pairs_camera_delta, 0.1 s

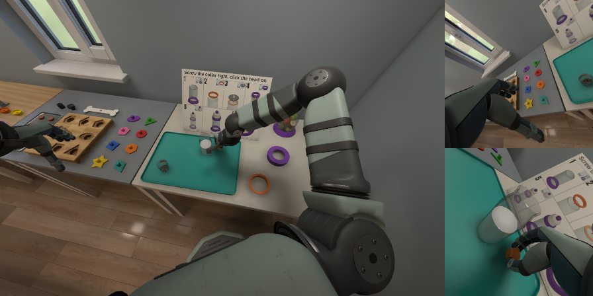R -15 -9 714, 0 59 81, -33 -76 55, 20, tips 13 22 104, 20 55 105, 6 55 105, -8 35 52. L -402 9 380, 0 58 81, 34 76 -55, 81, tips 13 10 103, 18 -89 104, 3 -89 105, -11 -90 102. Base. Head -20 54. Camera 613, 0 -59 -81

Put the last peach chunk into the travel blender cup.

R: position x=+25 y=-31 z=-27 rotation rx=-0.1 ry=+0.0 rz=+0.0 grip=-15 thumb thumb_x=+0 thumb_y=+4 thumb_z=-1 index index_x=+0 index_y=-1 index_z=+0 middle middle_x=+0 middle_y=-2 middle_z=-1 ring ring_x=+0 ring_y=+0 ring_z=+0 | L: position x=+0 y=+0 z=-1 rotation rx=+0.1 ry=-0.1 rz=+0.0
